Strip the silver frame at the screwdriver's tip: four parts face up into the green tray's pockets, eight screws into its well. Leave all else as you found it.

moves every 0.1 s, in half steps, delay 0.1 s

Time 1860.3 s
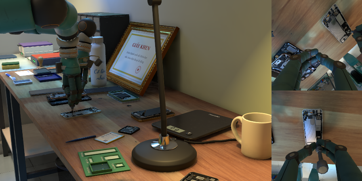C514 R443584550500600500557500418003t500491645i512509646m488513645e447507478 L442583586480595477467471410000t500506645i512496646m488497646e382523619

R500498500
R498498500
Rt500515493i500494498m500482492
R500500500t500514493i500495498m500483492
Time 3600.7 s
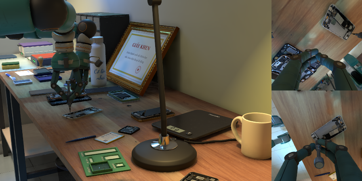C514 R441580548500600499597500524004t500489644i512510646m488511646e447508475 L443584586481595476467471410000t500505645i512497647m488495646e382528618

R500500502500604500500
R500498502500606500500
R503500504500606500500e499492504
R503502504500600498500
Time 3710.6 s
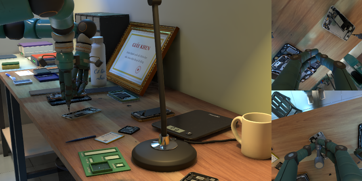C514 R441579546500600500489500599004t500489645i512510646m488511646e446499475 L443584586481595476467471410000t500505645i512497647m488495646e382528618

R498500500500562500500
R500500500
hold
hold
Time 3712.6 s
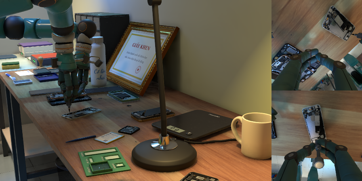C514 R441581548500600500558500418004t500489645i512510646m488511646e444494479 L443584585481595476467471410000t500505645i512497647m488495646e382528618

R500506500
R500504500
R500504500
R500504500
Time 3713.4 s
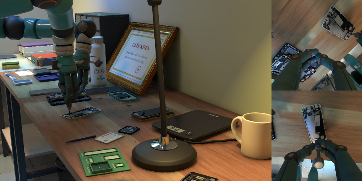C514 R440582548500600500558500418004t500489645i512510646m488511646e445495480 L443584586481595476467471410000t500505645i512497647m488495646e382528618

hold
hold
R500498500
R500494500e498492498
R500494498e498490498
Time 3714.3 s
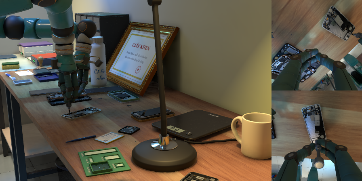C514 R440582548500600500558500418004t500489645i512510646m488511646e444494479 L443584586481595476467471410000t500505645i512497647m488495646e382528618

R500504500
R500504500
R500504500
hold
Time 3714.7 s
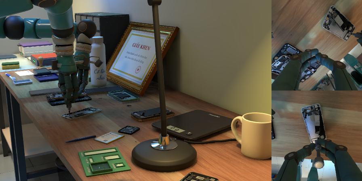C514 R440582548500600500558500418004t500489645i512510646m488511646e444494480 L443584586481595476467471410000t500505645i512497647m488495646e382528618

hold
R500498500
R500496500
R500496500
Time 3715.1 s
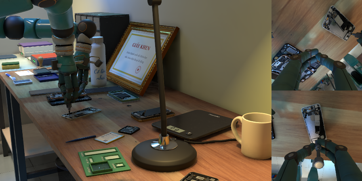C514 R440582548500600500558500418004t500489645i512510646m488511646e444494480 L443584586481595476467471410000t500505645i512497647m488495646e382528618

hold
hold
R500502500
R500504500
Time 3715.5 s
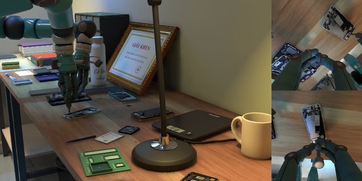C514 R440582548500600500558500419004t500489645i512510646m488511646e444494479 L443584586481595476467471410000t500505645i512497647m488495646e382528618

R500504500
R500504500
R500504500
R500504500
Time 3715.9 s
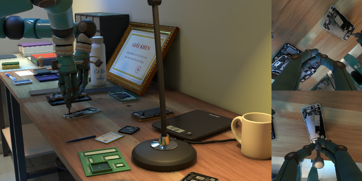C514 R440582548500600500558500418004t500489645i512510646m488511646e444494480 L443584586481595476467471410000t500505645i512497647m488495646e382528618

hold
hold
hold
hold
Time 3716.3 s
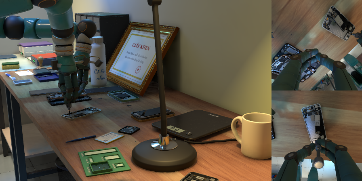C514 R440582548500600500558500418004t500489645i512510646m488511646e444494480 L443584586481595476467471410000t500505645i512497647m488495646e382528618

hold
hold
hold
hold
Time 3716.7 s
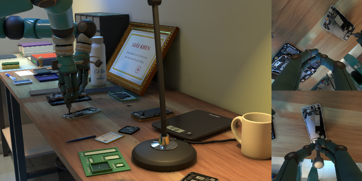C514 R440582548500600500558500418004t500489645i512510646m488511646e444494480 L443584586481595476467471410000t500505645i512497647m488495646e382528618

hold
hold
hold
R500504500500494500500
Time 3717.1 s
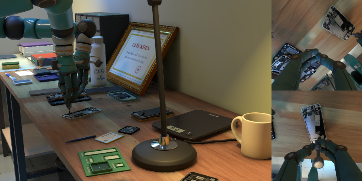C514 R440582548500600500558500418004t500489645i512510646m488511646e444494480 L443584586481595476467471410000t500505645i512497647m488495646e382528618

R500504498500468500500
R498504498500438500500
R498504498500414500500e502504498
R497504496498398500500
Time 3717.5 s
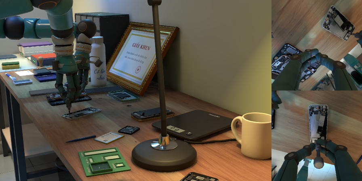C514 R440582548500600500585500447004t500489645i512510646m488511646e445495479 L443584585481595476467471410000t500505645i512497647m488495646e382528618

R497504496498392500500
R499504496500390500500
R499504496500390500500e503510493
R499504496498390500500
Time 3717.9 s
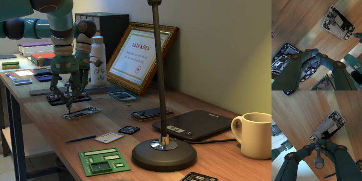C514 R440582547500600500597500523004t500489645i512510646m488511646e445497478 L443584585481595476467471410000t500505645i512497647m488495646e382528618

R499504496498390500500e501504496
R501504496498390500500
R501504496498390500500
R503504495498390502500e503512493
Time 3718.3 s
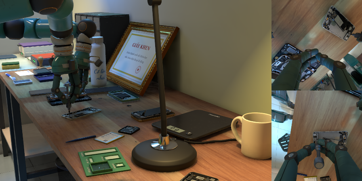C514 R440582547500600500551500586004t500489645i512510646m488511646e446499477 L443584586481595476467471410000t500505645i512497647m488495646e382528618

R504504497500390502500
R504504499500398500500e501506496
R502504498500434500500
R500506498498474500500
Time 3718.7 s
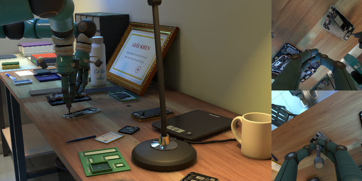C514 R441582546500600500489500599004t500489645i512510646m488511646e446500476 L443583586481595476467471410000t500505645i512497647m488495646e382528618

hold
hold
hold
hold
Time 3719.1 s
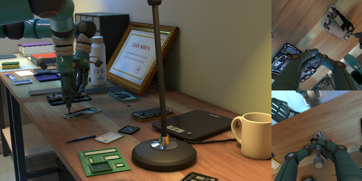C514 R441582546500600500484500599004t500489645i512510646m488511646e446500476 L443584586481595476467471410000t500505645i512497647m488495646e382528618

R500504500500494500500
R500504500500468500500
R502504498498440500500
R502504498498414500500e500502502
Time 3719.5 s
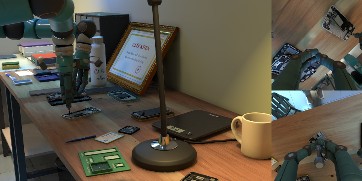C514 R441582547500600500469500595004t500489645i512510646m488511646e446501476 L443584585481595476467471410000t500505645i512497647m488495646e382528618

R502504502500398500500
R502504502500392500500
R502504502498390500500
R502504502498390500500e501506504
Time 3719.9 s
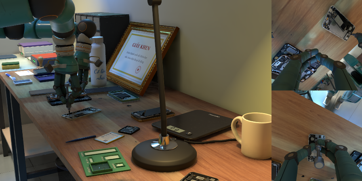C514 R441582547500600500408500540004t500489645i512510646m488511646e447503475 L443584585481595476467471410000t500505645i512497647m488495646e382528618

R500504502498390500500
R500504502498390500500
R500504502500390500500e500506502
R501504504500390500500
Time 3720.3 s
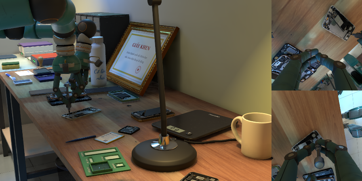C514 R442582547500600500407500462004t500489645i512510646m488511646e447504476 L443584586481595476467471410000t500505645i512497647m488495646e382528618

R498504502500390500500
R496504503498390500500e501506504
R496504503498398500500
R498504500500436500500
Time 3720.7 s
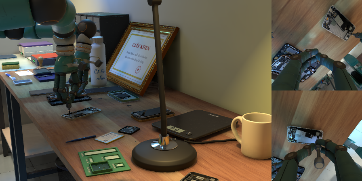C514 R441582548500600500462500408004t500489645i512510646m488511646e447505476 L443584585481595476467471410000t500505645i512497647m488495646e382528618

R500504500500476500500
hold
hold
R498504498500500500500
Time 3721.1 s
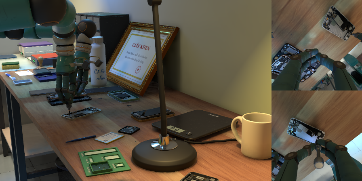C514 R441582548500600500472500404004t500489645i512510646m488511646e447505476 L443584586481595476467471410000t500505645i512497647m488495646e382528618

hold
R500504500
hold
hold
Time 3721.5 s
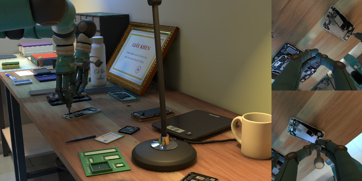C514 R441582548500600500472500404004t500489645i512510646m488511646e447505476 L443584586481595476467471410000t500505645i512497647m488495646e382528618

hold
hold
hold
hold
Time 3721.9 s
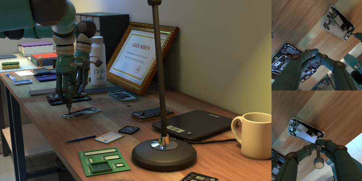C514 R441582548500600500472500404004t500489645i512510646m488511646e447505476 L443584586481595476467471410000t500505645i512497647m488495646e382528618

hold
hold
R500502500
R500500500
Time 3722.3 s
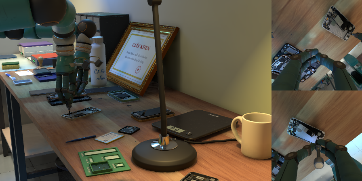C514 R441582548500600500472500404004t500489645i512510646m488511646e447505476 L443584586481595476467471410000t500505645i512497647m488495646e382528618

R500498500
R500496500
R498492500
R498486500
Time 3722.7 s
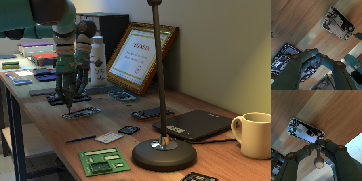C514 R441582548500600500472500404004t500489645i512510646m488511646e447505476 L443584586481595476467471410000t500505645i512497647m488495646e382528618

R500486500500508500500
R502490500500542500500e498486500
R502496498500580500500e498486500
R502500498500598500500
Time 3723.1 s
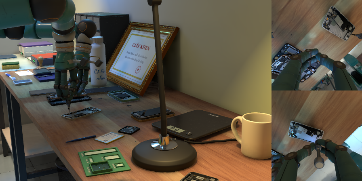C514 R441579548500600500453500412004t500489645i512510646m488511646e447503476 L443584586481595476467471410000t500505645i512497647m488495646e382528618

R502502498500602500500
R502500498500604500500e499494496
R502500498502604500500
R500498498502602500500e498488500
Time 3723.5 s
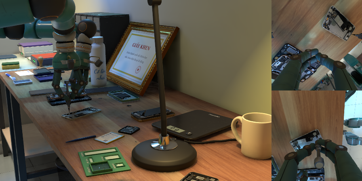C514 R442579548500600500403500477004t500489645i512510646m488511646e446502476 L443584586481595476467471410000t500505645i512497647m488495646e382528618

R499500496500602500500
R499500496500602500500
R499500496500602500500e498492502
R498500498500604500500
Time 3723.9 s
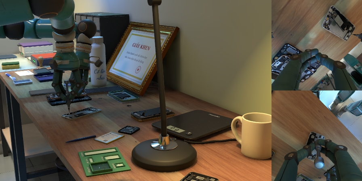C514 R441580547500600500409500541004t500489645i512510646m488511646e446500475 L443584586481595476467471410000t500505645i512497647m488495646e382528618

R498500500500604500500
R498500498500602500500e498492502
R498500498502602500500
R496498501502602500500
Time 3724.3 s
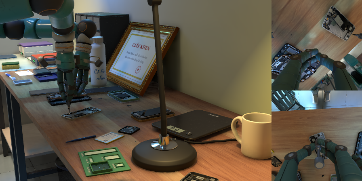C514 R441580547500600499462501593004t500489645i512510646m488511646e446499476 L443584586481595476467471410000t500505645i512497647m488495646e382528618

R496500501500596500500e498492502
R498500500500560500500
R500500500500522500500i500485493m500483492
R500500500500504500500
